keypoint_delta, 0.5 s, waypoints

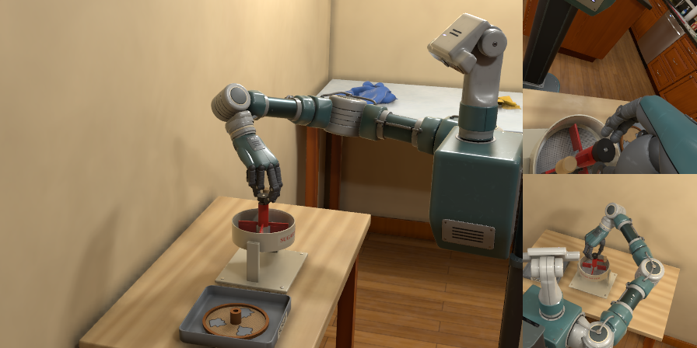R 8 637 1574, 0 100 -2, 62 -1 -79, 31, tips 15 24 124, 23 70 125, 6 70 125, -10 41 66, -21 40 59. Base. Camera 826, 0 35 94, 100 0 0

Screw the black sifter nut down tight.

R500502498489498469510500535t500502500i500495500m500495500l499500500 B500500500
